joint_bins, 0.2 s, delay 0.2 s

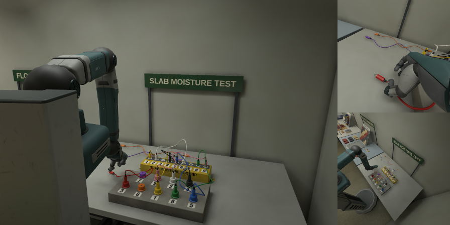R joints -1 74 109 -46 37, 561 44 42, 18 36 -91, 89 -46 0, 17, tips 17 24 106, 17 70 108, 6 43 74. Torso joints 889. Base. Camera -420 -315 597, 96 9 -25, 9 -100 0

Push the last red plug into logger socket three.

125 138 116 128 128 47 128 128 128 128 128 128 128 128 128 128 128 128 128
